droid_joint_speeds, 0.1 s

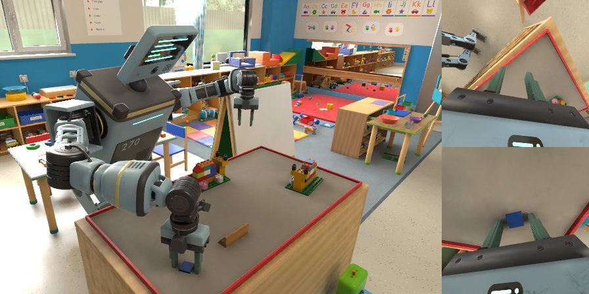R joints 124 43 -101 65 -84 83 -81, 631 -370 19, 0 0 -100, 98 22 0, 54. L joints 130 73 -78 116 102 -107 -22, 420 372 165, 0 -1 -100, 93 38 0, 42. Torso joints 366. Base. Camera 1005 -842 598, -47 80 -38, 86 51 2

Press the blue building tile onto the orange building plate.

[0.03, 0.00, 0.00, 0.01, 0.00, 0.04, 0.01, 0.51, 0.00, 0.01, 0.00, 0.01, 0.00, 0.00, 0.00, 0.61, 0.000, 0.000, 0.000, 0.00]
